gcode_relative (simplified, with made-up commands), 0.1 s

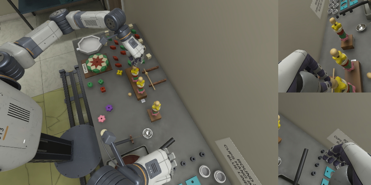R 573 -199 279, 0 0 -100, 98 20 0, 70, tips 15 5 124, 21 89 126, 4 90 126, -12 90 121, -28 92 108. L 588 254 211, 1 0 -100, -67 74 -1, 0, tips 15 -39 124, 17 -51 126, 6 -44 72, -10 -40 64, -21 -39 58. Camera 536 -194 773, 7 44 -89, 98 -18 -1

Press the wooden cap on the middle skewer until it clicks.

T1 G91 G1 X0.0 Y0.0 Z0.0 A0.0 B0.0 C0.0 S70.0
T2 G91 G1 X-0.2 Y0.0 Z-2.3
T2 M100 (thumb) 0.1 -1.0 -0.2
T2 M100 (index) -0.1 1.2 -0.1
T2 M100 (middle) 0.0 -0.1 -1.8
T2 M100 (ring) 0.0 0.1 -1.7
T2 M100 (little) 0.4 -0.5 -1.5
